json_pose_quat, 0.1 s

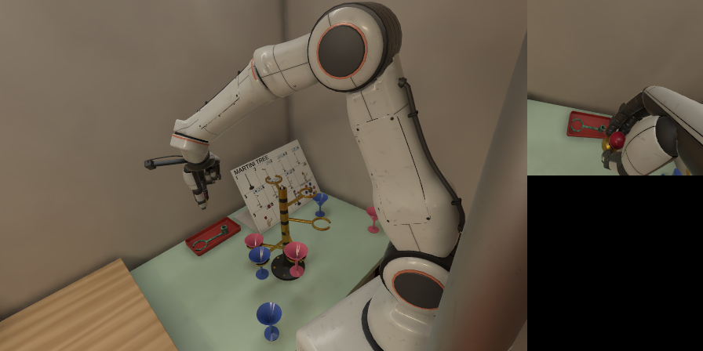R 656 199 316, 0 -1 -100, 96 -27 1, 23, tips 21 45 176, 33 89 178, 9 89 178, -14 61 79, -31 60 72. Base. Camera -106 367 790, 78 -41 -48, -51 -86 -9
{"arm": {"position": [0.656, 0.199, 0.316], "rotation": [0.006, 0.797, 0.603, -0.001], "gripper": 0.023, "thumb": [0.021, 0.045, 0.176], "index": [0.033, 0.089, 0.178], "middle": [0.009, 0.089, 0.178], "ring": [-0.014, 0.061, 0.079], "little": [-0.031, 0.060, 0.072]}, "base": [0.000, 0.000, 0.000]}

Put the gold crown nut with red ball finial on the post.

{"arm": {"position": [0.652, 0.201, 0.347], "rotation": [0.001, 0.749, 0.662, -0.001], "gripper": 0.008, "thumb": [0.022, 0.055, 0.173], "index": [0.033, 0.084, 0.177], "middle": [0.009, 0.083, 0.176], "ring": [-0.015, 0.062, 0.079], "little": [-0.031, 0.059, 0.073]}}
